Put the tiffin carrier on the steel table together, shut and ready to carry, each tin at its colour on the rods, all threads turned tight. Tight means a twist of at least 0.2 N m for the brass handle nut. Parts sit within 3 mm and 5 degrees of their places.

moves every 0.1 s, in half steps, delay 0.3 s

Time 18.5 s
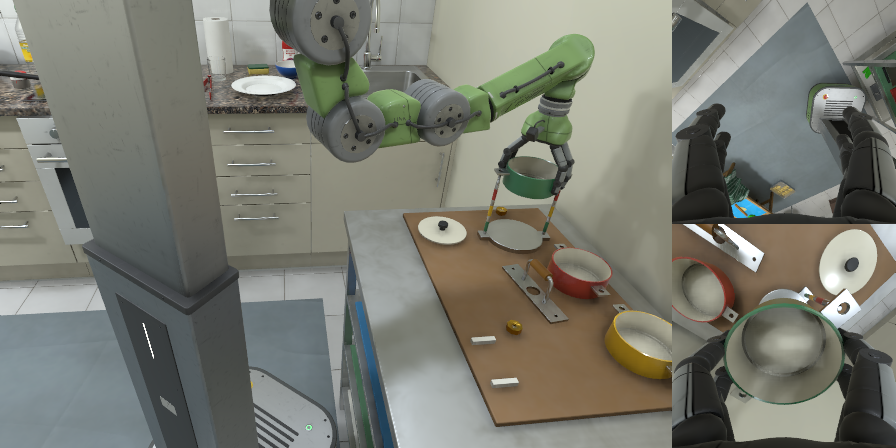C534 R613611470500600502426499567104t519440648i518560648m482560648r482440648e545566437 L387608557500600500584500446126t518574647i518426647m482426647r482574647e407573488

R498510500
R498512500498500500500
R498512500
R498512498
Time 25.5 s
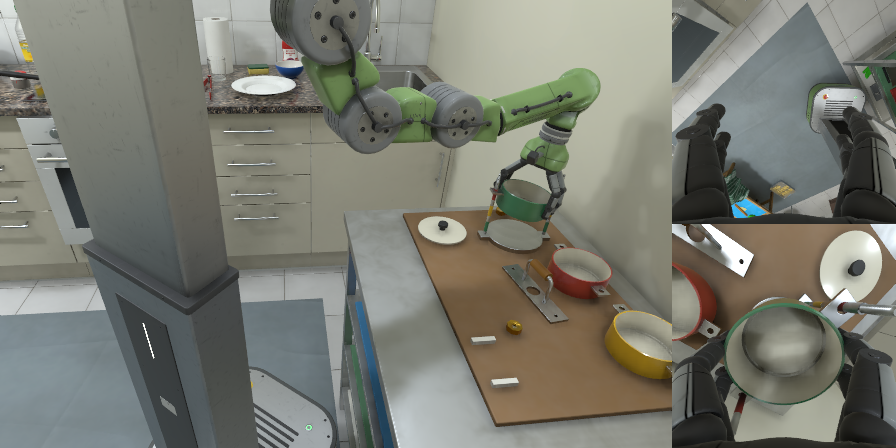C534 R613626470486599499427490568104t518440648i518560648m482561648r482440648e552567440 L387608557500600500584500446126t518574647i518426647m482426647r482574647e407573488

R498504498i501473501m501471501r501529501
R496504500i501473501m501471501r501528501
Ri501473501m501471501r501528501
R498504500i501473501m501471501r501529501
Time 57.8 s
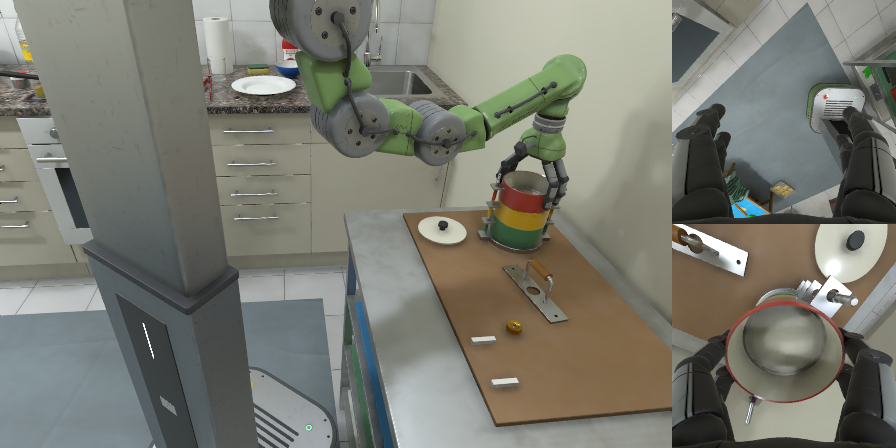C534 R614620471501600501440500580105t519440648i518561648m482561648r482441648e545575438 L387608557500600500584500446126t518574647i518426647m482426647r482574647e407572488

hold
Rt499515502i500474502m500475502
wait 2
Rt500507501i500487502m500488502r500512502
Rt501500500i500500501m500499500r500500501
Rt500499500i500501500m500501500r500499500
Rt500499500i500501500m500502500r500499500
Rt500498500i500501500m500502500r500499500
R500500500t500498500i500502500m500502500r500498500
R500488500t500491500i500509500m500507500r500492500
R500472500i500509499r500492499
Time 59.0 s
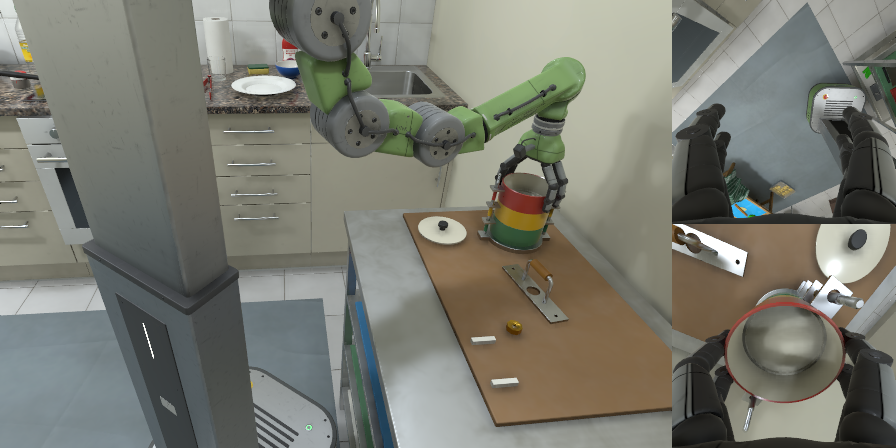C534 R614621470501600501440500580109t519438647i518563648m482563648r482439648e545576438 L387608557500600500584500446126t518574647i518426647m482426647r482574647e407572488

R498452498t499495499i500505499m500504499
R498442498t499499499i500500499m500501499r500497499
R500458498
hold
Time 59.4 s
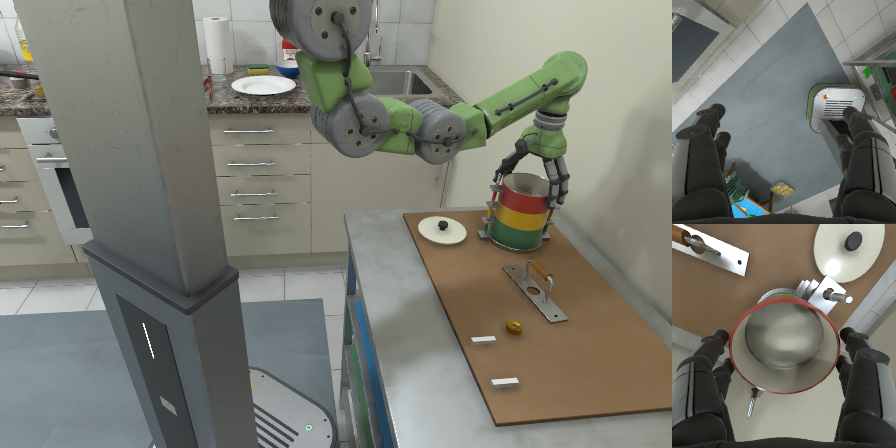C534 R614616471501600501440500580126t519429647i518572647m482570647r482431647e545573438 L387608557500600500584500446126t518574647i518426647m482426647r482574647e407572488

hold
hold
hold
R492480497500502500500t500504500i500497500m500497500r500502500
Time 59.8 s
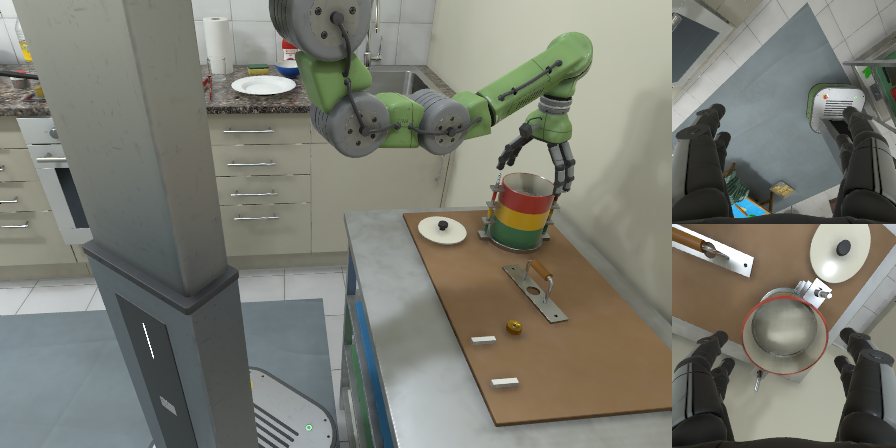C534 R614610470501600501440500580126t518429646i518571647m482571647r482429647e546570438 L387608557500600500584500446126t518574647i518426647m482426647r482574647e407572488

R484462497500506500500t500509500i500492500m500492500r500508500
R469460493500514500500t500512500i500488500m500488500r500512500
R449470489500524500500t500510500i500489500m500489500r500511500
R425482487500538502500t500506500i500489500m500489500r500511500
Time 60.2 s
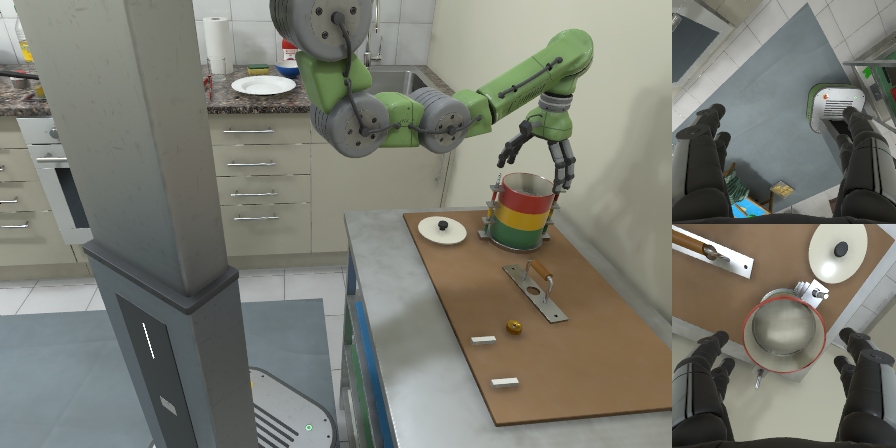C534 R613607470501600501441500581122t518432647i518569647m482569647r482431647e546569438 L387608557500600500584500446126t518574647i518426647m482426647r482574647e407572488

R405498489500548502500t500504500i500489500m500489500r500511500
R396520496500558502500t500504500i500489500m500489500r500511500
R399540507500562504500t500506500i500489500m500489500r500511500
R408564518498562504500t500508500i500489500m500488500r500511500
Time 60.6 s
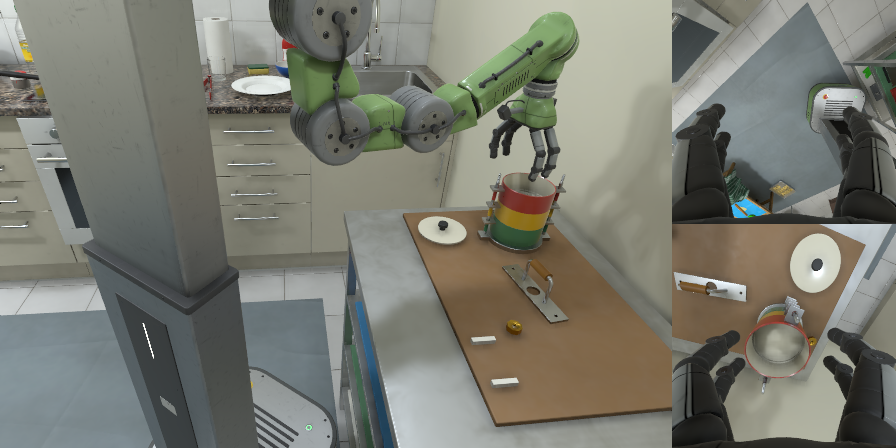C534 R598602468502600501464499593094t518444647i518554647m482553647r482447647e534569434 L387608557500600500584500446126t518574647i518426647m482426647r482574647e407572488

R418584523498560504500t500509500i500488500m500488500r500511500
R438598520500548504500t500509500i500488500m500488500r500512500
R457602514502534502500t500508500i500488500m500488500r500512500
R477588508500518500500t500508500i500495500m500495500r500506500
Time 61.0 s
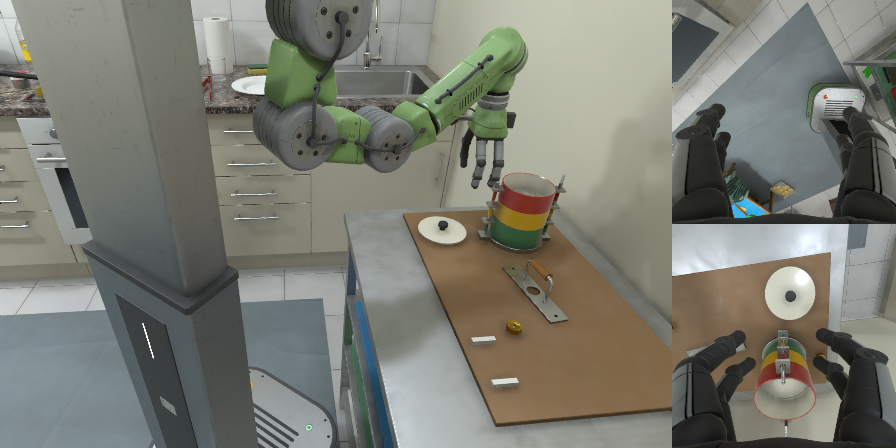C534 R578614472501600500509500600072t518453647i518540647m482539647r482460647e519580431 L387608557500600500584500446126t518574647i518426647m482426647r482574647e407572488

R490566501500506500500t500511500i500494500m500495500r500506500
R496542500t500512500m500497500
R498524498t500503500i500493499m500493499r500507499
R500510498t500511497i500480494m500480494r500520494
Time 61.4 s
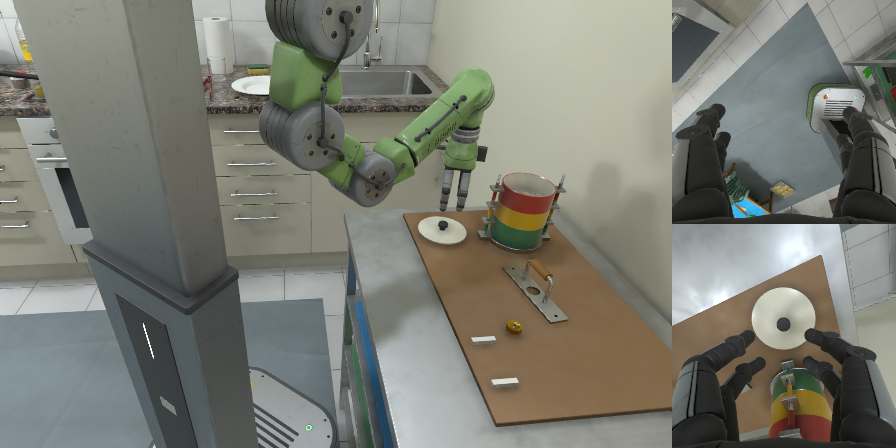C534 R572632474501600500525500597051t518463647i518531647m482530647r482469647e514595429 L387608557500600500584500446126t518574647i518426647m482426647r482574647e407572488

Rt500503500i500499500m500499500r500501500
Rt500509498i500493498m500493498r500507498
Rt500499501i500510502m500510502r500490502
Ri500507501m500507501r500493501
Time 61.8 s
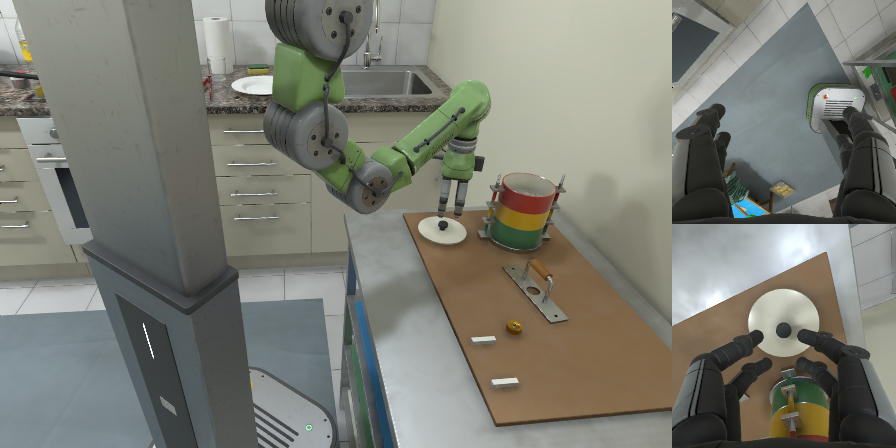C534 R572634474501600500525500597027t518474645i518517644m482517644r482483644e514596429 L387608557500600500584500446126t518574647i518426647m482426647r482574647e407572488

hold
Ri500503501
hold
hold
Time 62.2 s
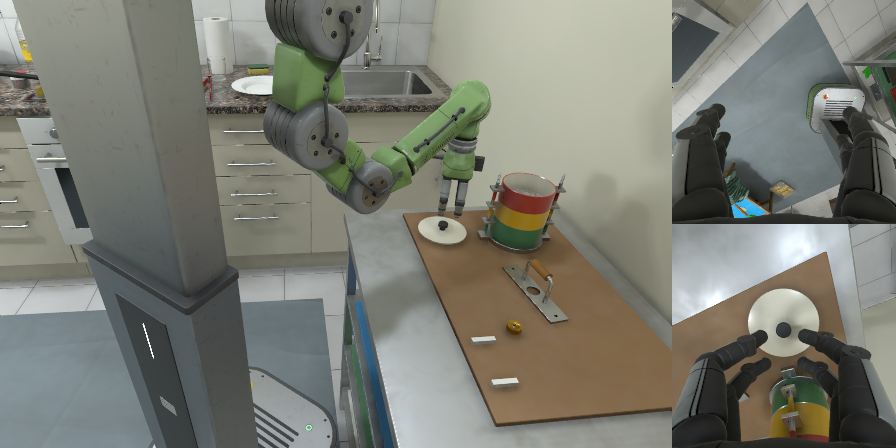C534 R572634474501600500525500597036t518474646i518526646m482526646r482474646e514596429 L387608557500600500584500446126t518574647i518426647m482426647r482574647e407572488

R506522497500502502500
R514542495
R512554495
R508554497
R502540496
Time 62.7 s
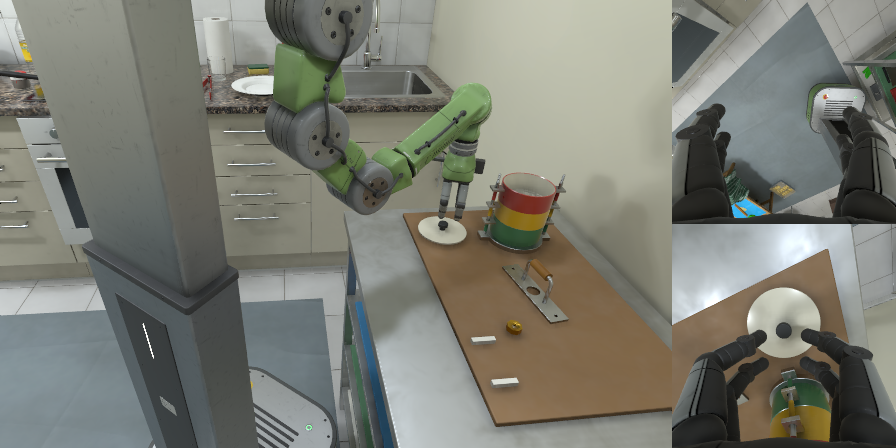C534 R574639473500600500525500597037t518474646i518527647m482527646r482473646e515598429 L387608557500600500584500446126t518574647i518426647m482426647r482574647e407572488

R500522498
hold
hold
hold
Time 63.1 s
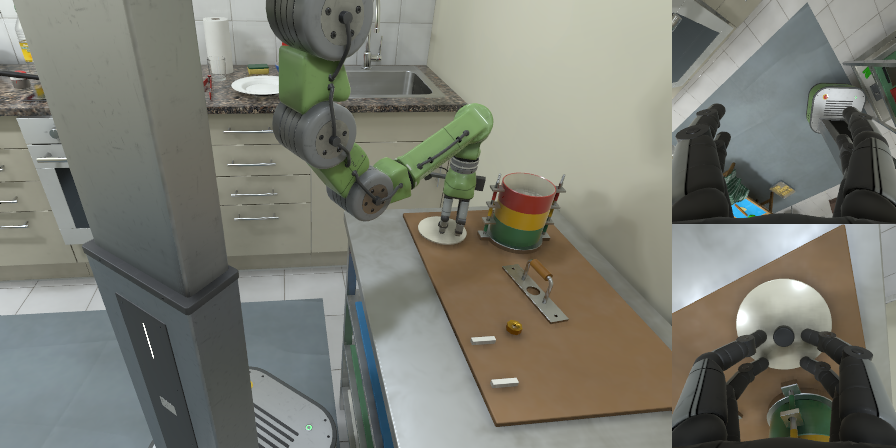C534 R575647473500600500525500597037t518474646i518527647m482527646r482473646e514600428 L387608557500600500584500446126t518574647i518426647m482426647r482574647e407572488

Rt500505500i500494500m500495500r500505500
Rt500510500i500489500m500490500r500510500
Rt500511500i500488500m500489500r500511500
Rt500503499i500495498m500496499r500504499
Rt500511495i500482492m500483493r500517493
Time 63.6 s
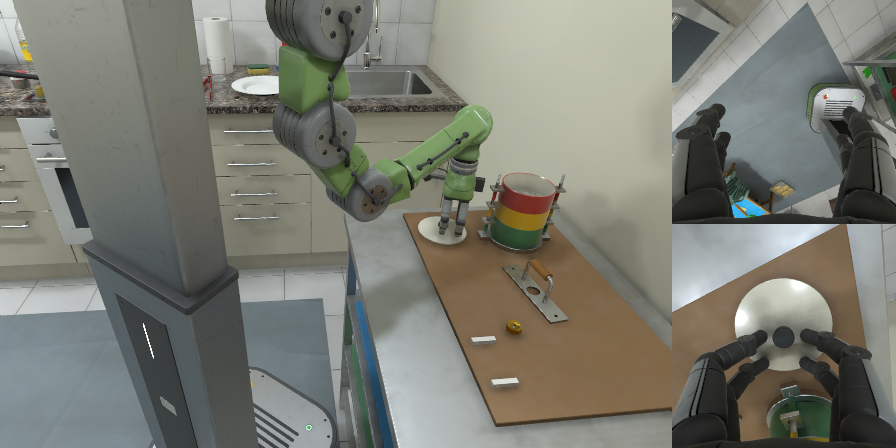C534 R575647473500600500525500597028t518478646i518523647m482523646r482477646e514600428 L387608557500600500584500446126t518574647i518426647m482426647r482574647e407572488

Rt500522489i500468483m500471485r500529485
R500492498t500527486i500463478m500466480r500534480
R500474498t500527486m500477486r500523486
R498468500i500463480m500477487r500523487
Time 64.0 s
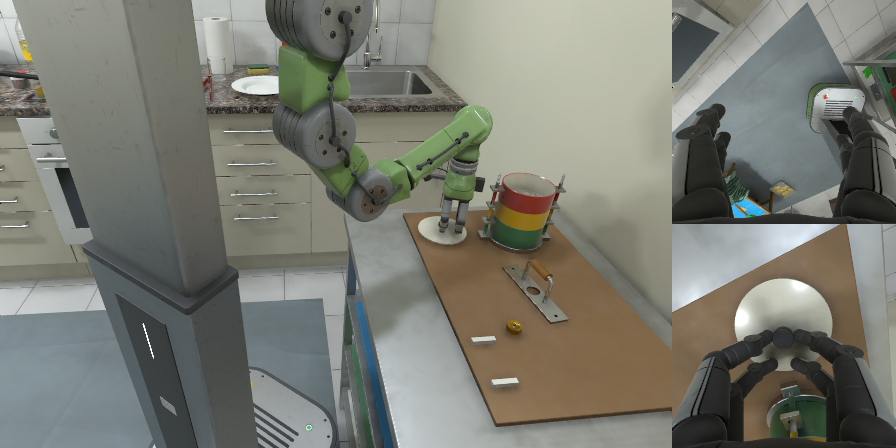C534 R575647473500600500525500597018t518483645i518517645m482506641r482494641e514600428 L387608557500600500584500446126t518574647i518426647m482426647r482574647e407572488

R498474500t500526488i500464481m500479488r500522488
R498486498t500525488i500465481r500521488
R500496498t500524489i500466482m500480489r500520489
Rt500523490i500467483m500482490r500518490
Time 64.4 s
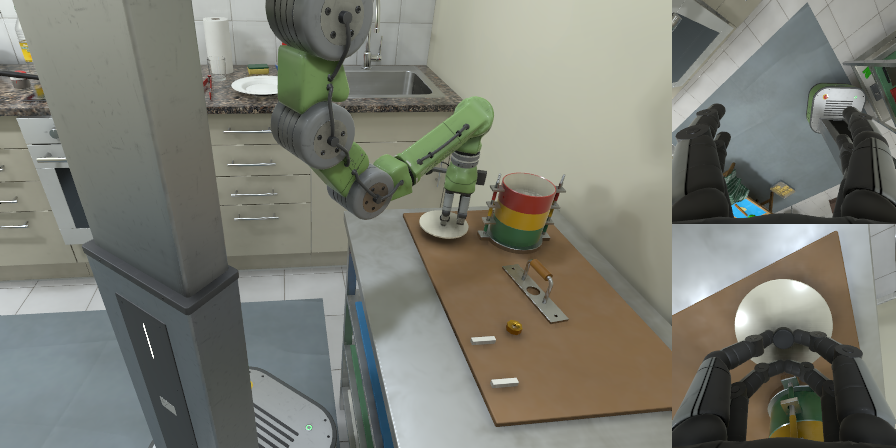C534 R575642473500600500525500597017t518483645i518516645m482505641r482495641e515599429 L387608557500600500584500446126t518574647i518426647m482426647r482574647e407572488

Rt500522490i500469484m500483491r500517491
Rt500521491i500470486m500484492r500516492
R500488500t500519491i500472487m500487493r500513493
R500466500t500518492i500474488m500488494r500512494
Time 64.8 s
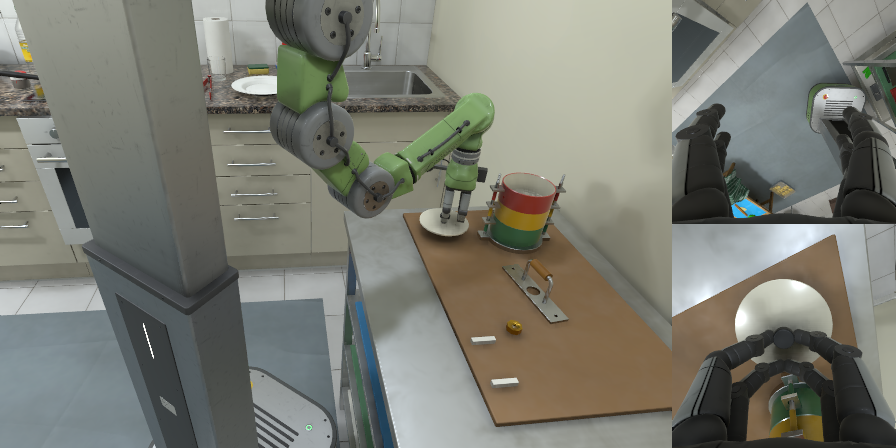C534 R575641473500600500525500597017t518484646i518517646m482505641r482495641e515598429 L387608557500600500584500446126t518574647i518426647m482426647r482574647e407572488

R501438506t500517492i500475488m500489494r500511494
R507410515t500516493i500476489m500490495r500510495
R516394528
R522392542
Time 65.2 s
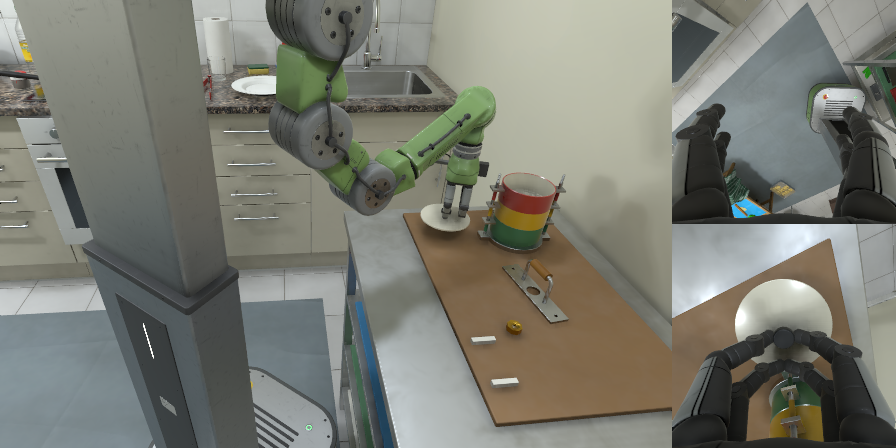C534 R575636473500600500525500597017t518484646i518517646m482505642r482495642e515597429 L387608557500600500584500446126t518574647i518426647m482426647r482574647e407572488

R530400547500504502500
R541412540500512500500
R554428521502524500500i500477490m500491495r500509495
R567442496502540498500
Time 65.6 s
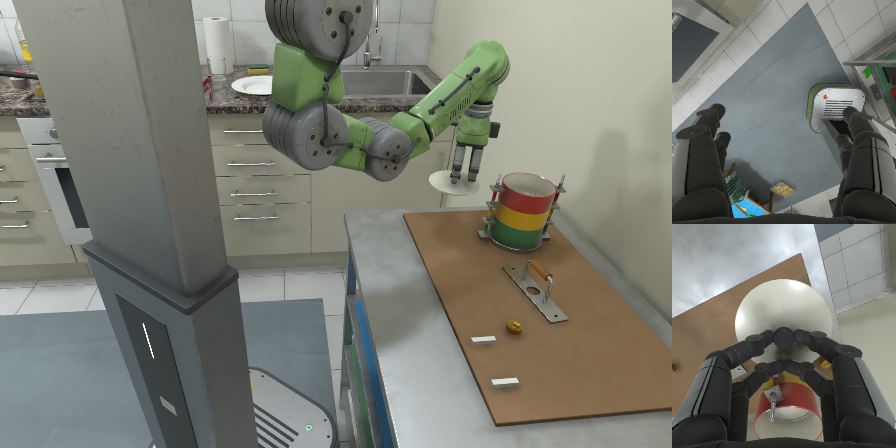C534 R580611481500600500527500596017t518483646i518517646m482505642r482494642e524577437 L387608557500600500584500446126t518574647i518426647m482426647r482574647e407572488

R577454471500554498500
R585464452500562498500
R584476443500566498500
R578486443500564498500
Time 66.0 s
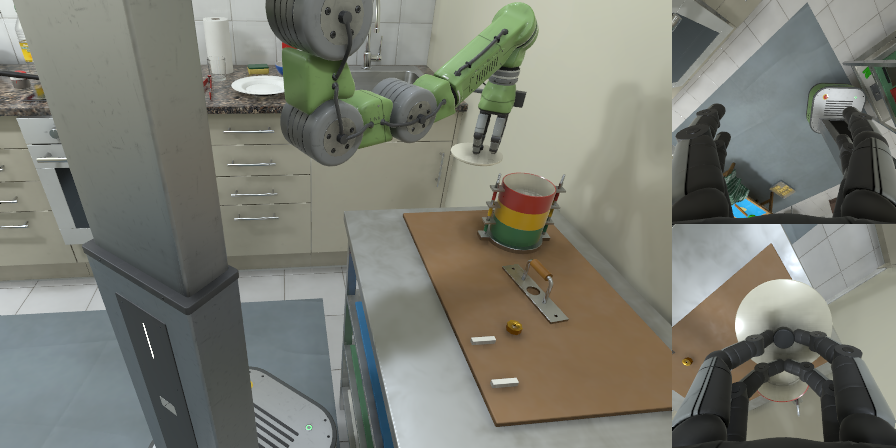C534 R591599483500600500547500588017t518483646i518517646m482506642r482494642e531566441 L387608558500600500584500446126t518574647i518426647m482426647r482574647e407572488

R567504450500554498500i500476489m500490495r500511495
R552526461500542498500
R533546473500528498500
R516558483500516498500
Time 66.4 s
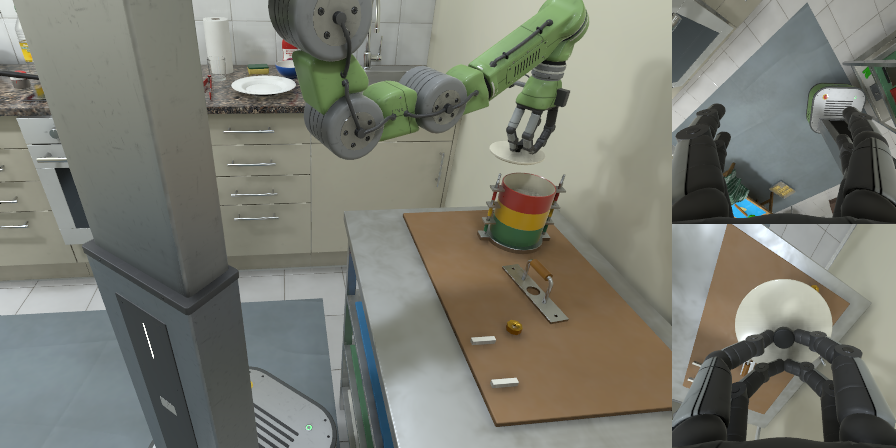C534 R609594472500600500582500558017t518483646i518517646m482506642r482494642e543560440 L387608557500600500584500446126t518574647i518426647m482426647r482574647e407572488

R505552492
R500534496
R500516498
Re485464493
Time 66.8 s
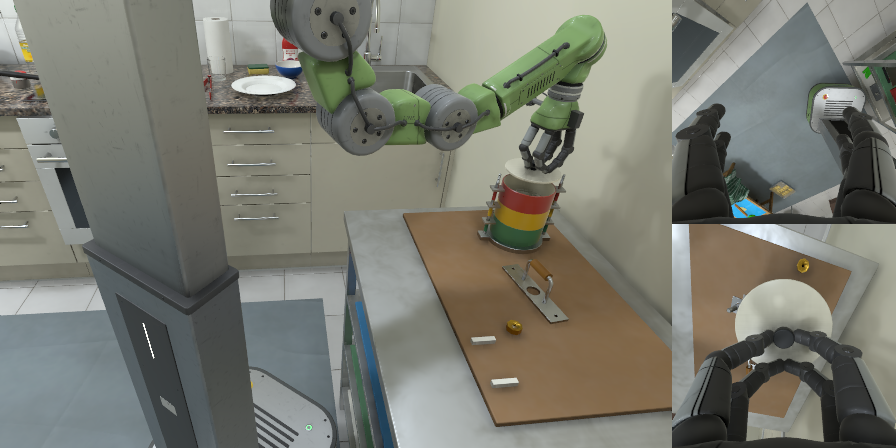C534 R615604467500600500591500541017t518483646i518517646m482506642r482494642e549568438 L387608557500600500584500446126t518574647i518426647m482426647r482574647e407572488

Re485460493
Re485460493
Re484460495
Re485458493
Re485458493
Re485458493
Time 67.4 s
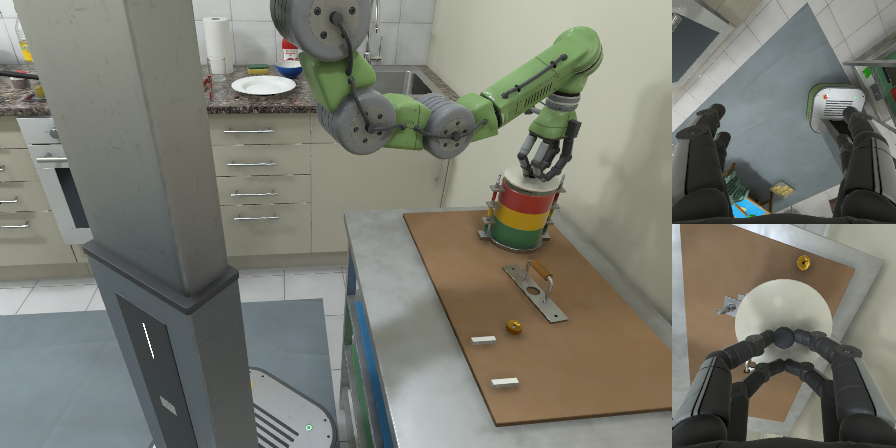C534 R615607467501600500591499542017t518483646i518517646m482506642r482494642e549571438 L387608557500600500584500446126t518574647i518426647m482426647r482574647e407572488

Re485458493
Re485458493
Re485458493
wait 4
R496502498500502498500
hold
Re496492500 Le500500500
R498504500
R498508500
R498510498
R500510498
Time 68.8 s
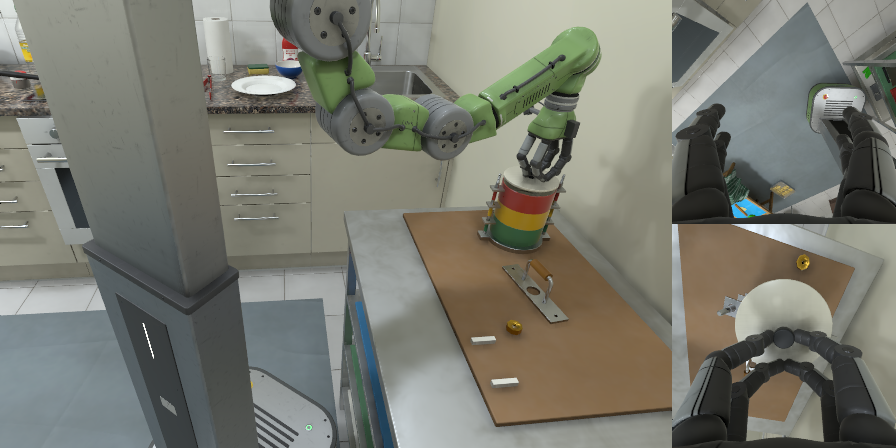C534 R615607467502600500591499541017t518483646i518517646m482506642r482494642e548571437 L387608557500600500584500446126t518574647i518426647m482426647r482574647e407572488

R500510498
R498508500
R498508500
R498510498
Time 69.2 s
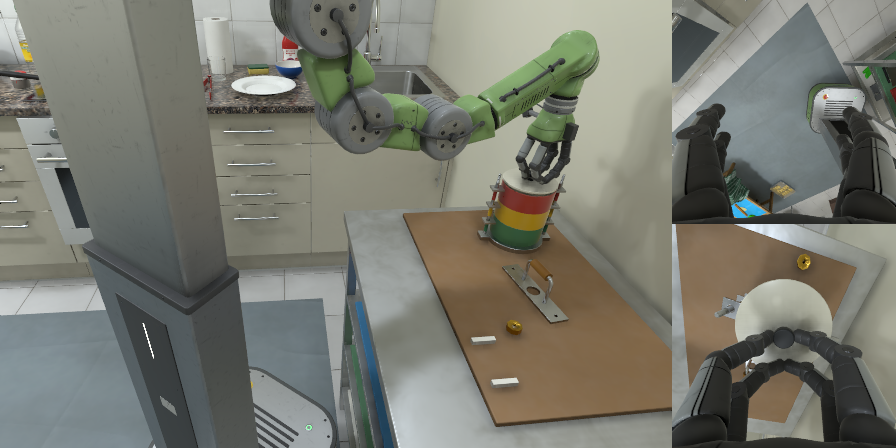C534 R615610467502600500591499541017t518483646i518517646m482506642r482494642e547573437 L387608557500600500584500446126t518574647i518426647m482426647r482574647e407573488

hold
hold
hold
hold
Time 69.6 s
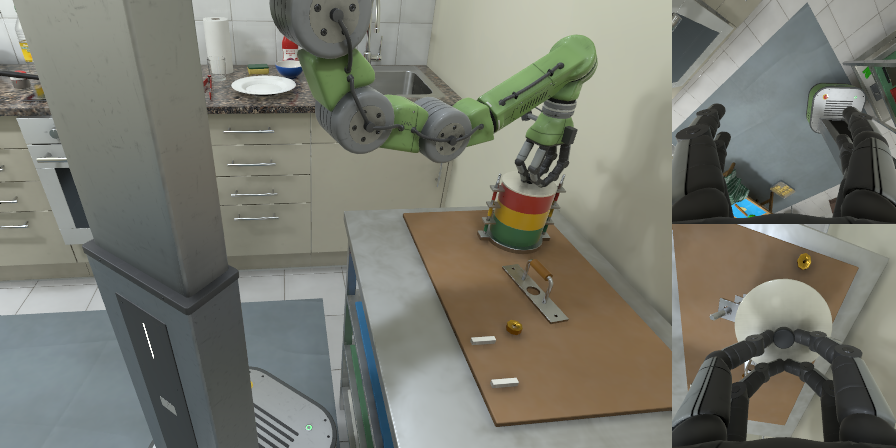C534 R615611467502600500591498541017t518483646i518517646m482506642r482494642e547573437 L387608557500600500584500446126t518574647i518426647m482426647r482574647e407572488

hold
Rt500508497i500488496m500495498r500505498
Rt500499500i500499500m500499500r500501500
Ri500501500m500501500r500499500
Rt500499500i500501500m500501500r500498500
Rt500498500i500502500m500502500r500498500
R498498498t500497500i500502500m500503500r500498500
R498482498t500492500i500507500m500512502r500488502
R499468492t500494500m500514503r500486503
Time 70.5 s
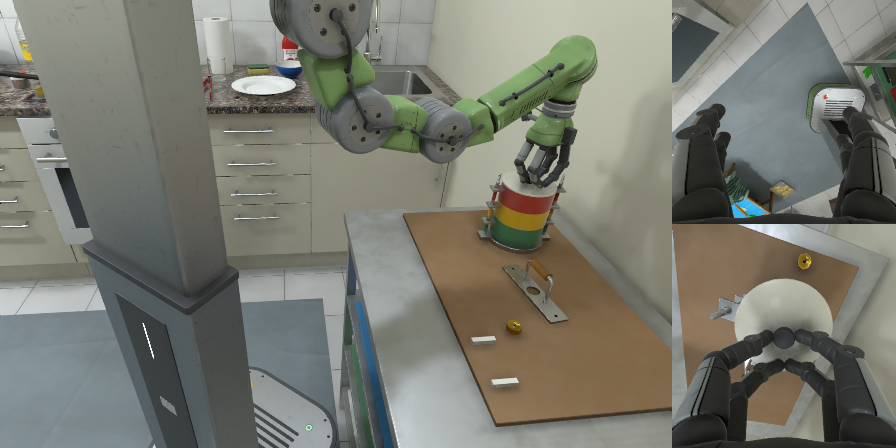C534 R615611467502600500591499541022t518481646i518520647m482507642r482492642e547573437 L387608557500600500584500446126t518574647i518426647m482426647r482574647e407573488

R496472476500504500500i500504500m500513503r500486503
R494486453502508502500m500509502r500491502
R491502423506512503500
R487514396508516503500m500503501r500497501
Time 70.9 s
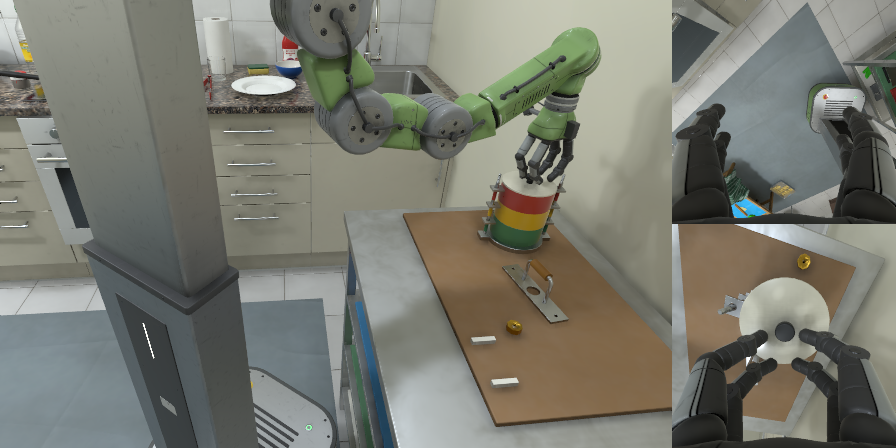C534 R615607466502600500591498541035t518474646i518525647m482518644r482481645e547571437 L387608557500600500584500446126t518574647i518426647m482426647r482574647e407572488

R483528382506518505500
R479540382506516505500
R477552397504510502500
R476562415
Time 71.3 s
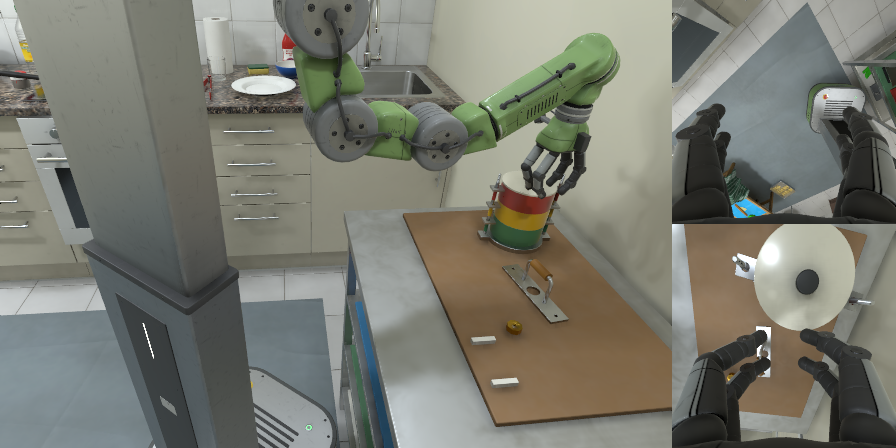C534 R612609445500600504595499530036t518474646i518526647m482525646r482475646e542574425 L387608557500600500584500446126t518574647i518426647m482426647r482574647e407572488

R481562444
R489556469
R495538486
R499522494
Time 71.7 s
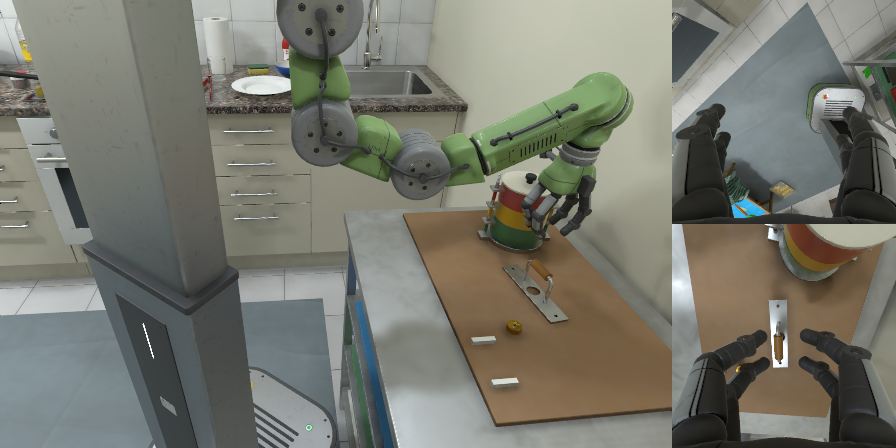C534 R608619428499600507597499525036t518474646i518526647m482525646r482474647e537581418 L387608557500600500584500446126t518574647i518426647m482426647r482574647e407572488

R500510500
hold
R498502500
hold
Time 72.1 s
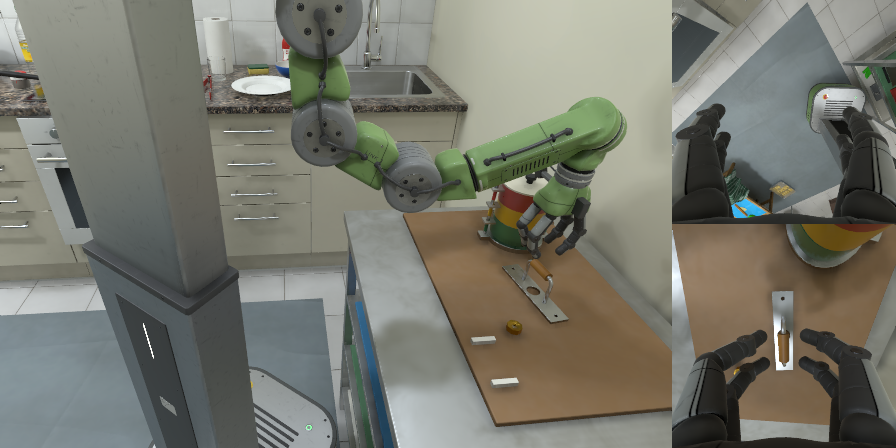C534 R607626425499600506597499525036t518474646i518526647m482525646r482474647e534587417 L387608557500600500584500446126t518574647i518426647m482426647r482574647e407572488

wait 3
R501518488500502502500
R504536476
R504548480
R501548488
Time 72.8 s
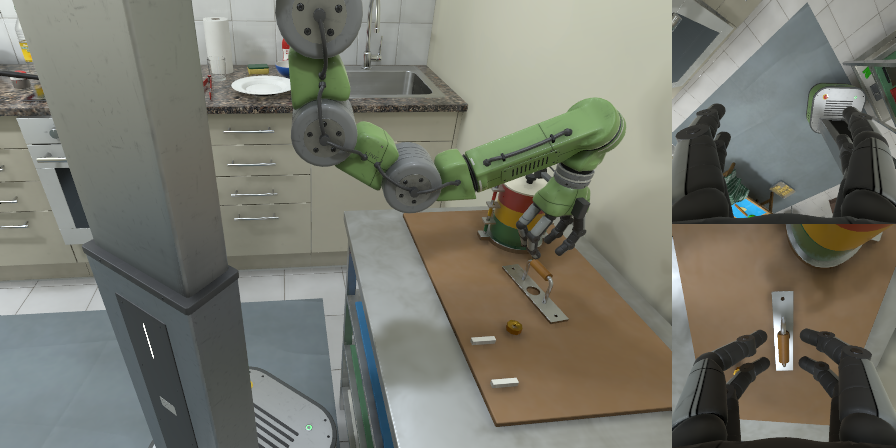C534 R607626425499600506597499525036t518474646i518526647m482525646r482474647e534587417 L387608557500600500584500446126t518574647i518426647m482426647r482574647e407572488

R498536496
R498520500
R500508500
hold
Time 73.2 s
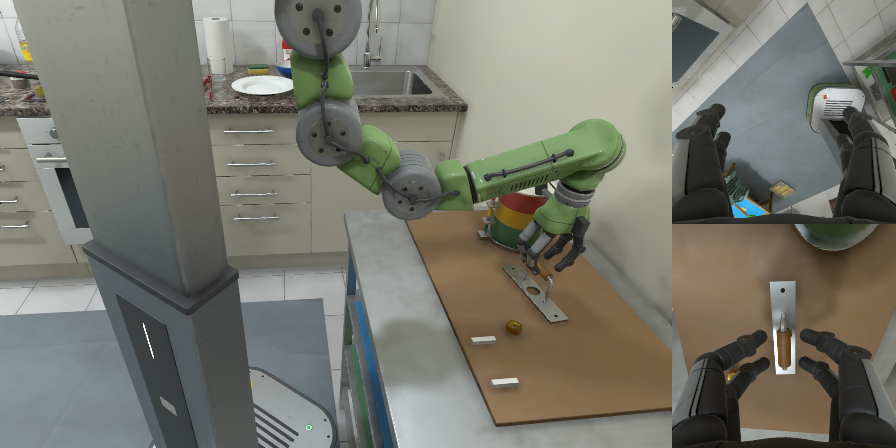C534 R607635421498600506597501525036t518474646i518526647m482525646r482474647e534591416 L387608557500600500584500446126t518574647i518426647m482426647r482574647e407572488

hold
hold
Rt500505500i500494500m500495500r500505500
R498502500t500510500i500489500m500489500r500511500
Rt500511500i500488500m500489500r500512500
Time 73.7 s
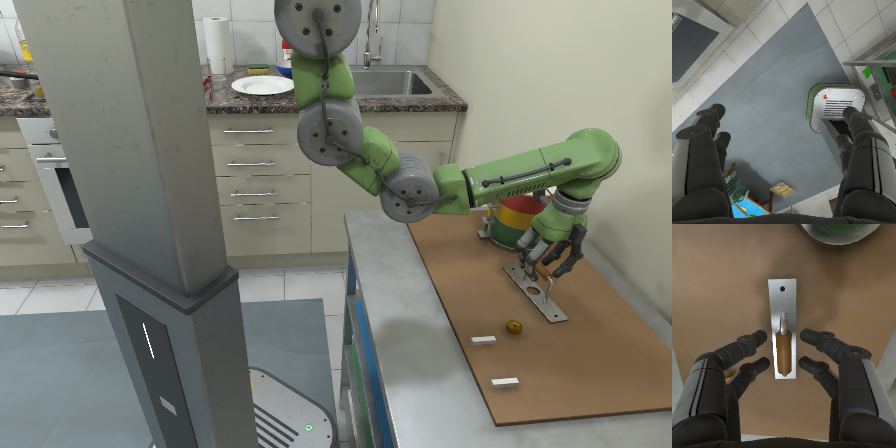C534 R608637422498600506597500525036t518474646i518526647m482525646r482474647e534591416 L387608557500600500584500446126t518574647i518426647m482426647r482574647e407572488

Rt500501500i500498499m500498499r500502499
Rt500505498i500491497m500492497r500509497
Rt500509496i500485494m500485494r500514494
Rt500514495i500480492m500481492r500520492
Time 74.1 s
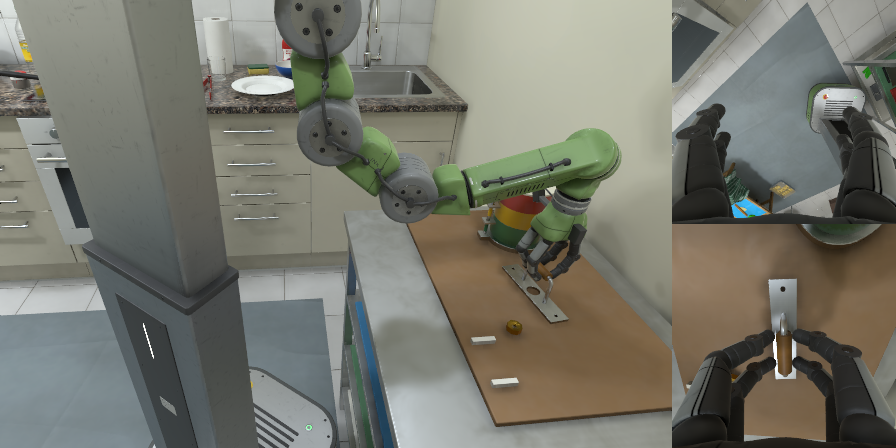C534 R608637422498600506597500525017t518483646i518516647m482517646r482484647e533591416 L387608557500600500584500446126t518574647i518426647m482426647r482574647e407572488

Rm500482493
R500490498i500483493m500483493
R500472498r500517493
R500466500
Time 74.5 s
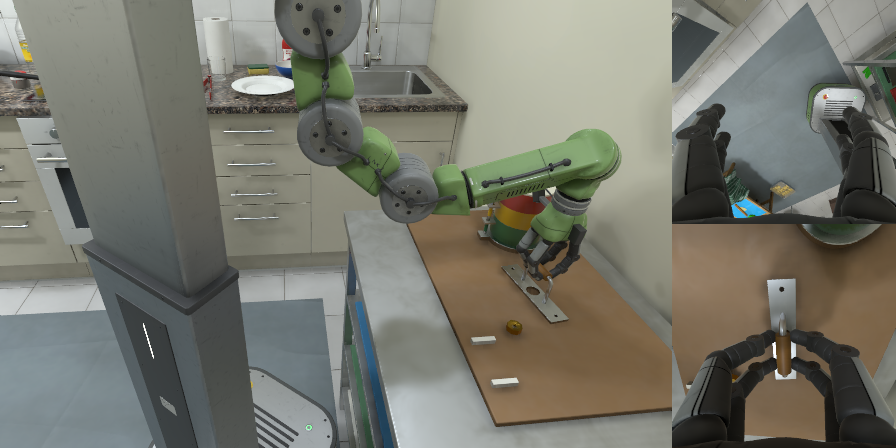C534 R608637422498600506597500525013t518485645i518514645m482514645r482486645e533591416 L387608557500600500584500446126t518574647i518426647m482426647r482574647e407572488

R498474500
R498486500
hold
hold
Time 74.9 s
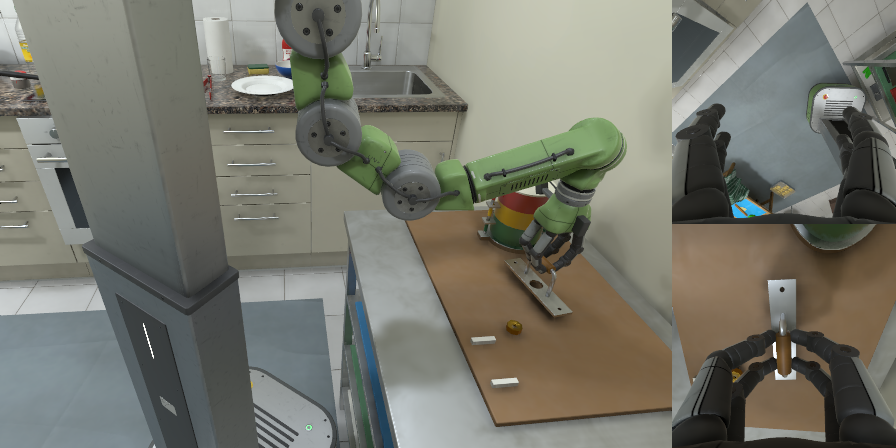C534 R608632422499600506597500525013t518485645i518514646m482514645r482486645e534590416 L387608557500600500584500446126t518574647i518426647m482426647r482574647e407572488

hold
hold
R498478502500498500500
R499454508498492500500
R500430526498476500500
